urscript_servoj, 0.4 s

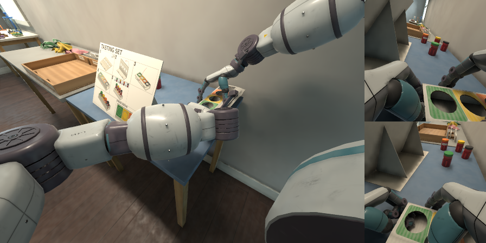R joints 36 124 -29 112 -20 35 150, 555 -495 58, -24 37 -90, 96 21 -17, 112, tips 25 -10 152, 30 121 155, 6 122 155. L joints 116 -11 -97 105 -159 96 -24, 561 -435 17, 31 -66 -68, -91 -41 -2, 0, tips 27 -51 152, 26 -67 153, 9 -55 84. Torso joints 273. Base. Head -40 42. Camera 241 -51 408, 57 -48 -67, -64 -77 0
servoj([0.6281, 2.1635, -0.5030, 1.9529, -0.3441, 0.6176, 2.6208]) # right
rq_move(16) # right
set_thumb([0.025, -0.010, 0.152]) # right
set_index([0.030, 0.121, 0.155]) # right
set_middle([0.006, 0.122, 0.155]) # right
servoj([2.0241, -0.1975, -1.6940, 1.8381, -2.7675, 1.6722, -0.4188]) # left
rq_move(255) # left
set_thumb([0.027, -0.051, 0.152]) # left
set_index([0.026, -0.067, 0.153]) # left
set_middle([0.009, -0.055, 0.084]) # left
set_torso([0.273])
set_base([0.000, 0.000, 0.0000])
set_head([-0.6991, 0.7345])

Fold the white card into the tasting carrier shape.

servoj([0.7931, 2.0579, -0.6388, 1.9897, -0.3524, 0.5191, 2.5024]) # right
rq_move(25) # right
set_thumb([0.019, -0.006, 0.154]) # right
servoj([2.0128, -0.1999, -1.7011, 1.8153, -2.7481, 1.6527, -0.4314]) # left
set_thumb([0.023, -0.060, 0.149]) # left
set_index([0.026, -0.058, 0.150]) # left
set_middle([0.009, -0.055, 0.081]) # left
set_base([0.000, 0.000, -0.0001])
